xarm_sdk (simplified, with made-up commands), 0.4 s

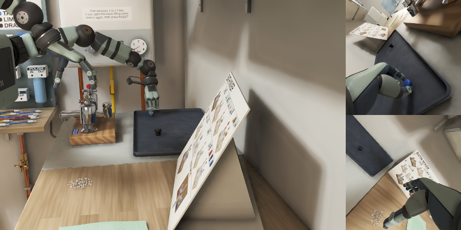R 402 -209 248, 0 0 -100, 100 0 0, 81, tips 13 -10 103, 18 89 104, 3 90 105, -11 90 102. L 558 371 17, 0 0 -100, -25 97 0, 6, tips 13 -27 104, 13 -54 105, 5 -37 60, -8 -34 53. Base. Camera 663 -1212 433, -1 97 -26, 100 0 -2
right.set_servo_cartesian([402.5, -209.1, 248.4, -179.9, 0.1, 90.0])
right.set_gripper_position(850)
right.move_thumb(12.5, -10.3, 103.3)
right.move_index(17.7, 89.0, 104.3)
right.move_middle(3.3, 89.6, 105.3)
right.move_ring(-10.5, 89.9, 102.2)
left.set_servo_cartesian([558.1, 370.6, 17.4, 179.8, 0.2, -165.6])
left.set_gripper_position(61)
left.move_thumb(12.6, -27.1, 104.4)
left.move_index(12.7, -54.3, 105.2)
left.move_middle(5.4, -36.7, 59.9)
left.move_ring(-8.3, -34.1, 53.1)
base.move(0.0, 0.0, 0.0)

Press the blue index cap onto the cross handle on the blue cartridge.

right.set_servo_cartesian([402.5, -209.0, 248.4, -179.9, 0.1, 90.0])
left.set_servo_cartesian([557.3, 370.3, 19.4, 179.8, 0.2, -165.6])
left.set_gripper_position(0)
left.move_thumb(13.0, -35.1, 102.2)
left.move_index(13.8, -46.5, 103.6)
left.move_middle(5.4, -36.7, 55.3)
left.move_ring(-8.3, -34.1, 51.1)
base.move(-0.1, 0.1, 0.0)
